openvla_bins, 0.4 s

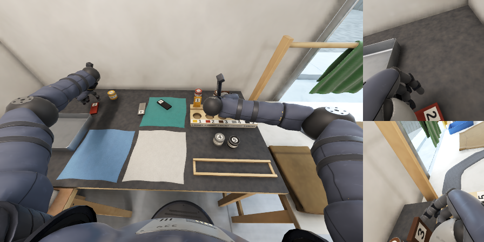R 231 -137 630, 5 -39 92, 100 7 -2, 23, tips 15 19 124, 16 68 126, 6 45 63, -10 43 56, -22 42 51. L -551 -128 739, -8 40 91, 95 -24 19, 41, tips 16 -8 125, 15 -85 125, 6 -43 74, -10 -40 66, -21 -39 60. Base. Head 5 50. Camera 1392, 0 -64 -77

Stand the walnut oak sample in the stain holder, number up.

129 131 132 133 128 128 20 128 128 128 128 128 128 128 128 128 128 128 128 128 128 128 128 128 128 128 128 128 108 128 128 128 128 128 128 128 128 128 128 128 128 128 128 128 128 128 128 128 128
